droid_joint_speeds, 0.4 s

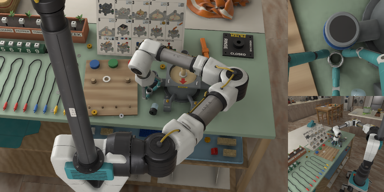R joints 90 45 -93 108 -112 84 18, 546 -157 20, 26 -10 -96, -67 -74 -10, 30, tips 0 -21 199, 17 10 200, -20 12 200. Torso joints 292. Base. Camera -456 -204 1411, 57 4 -82, 4 -100 -2

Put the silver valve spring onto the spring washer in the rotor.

[0.00, 0.00, 0.00, 0.00, 0.00, 0.00, 0.00, 0.93, 0.000, 0.022, -0.006, -0.020, -0.011, -0.009, 0.027, -0.016, -0.009, 0.000, 0.000, 0.000, 0.000]
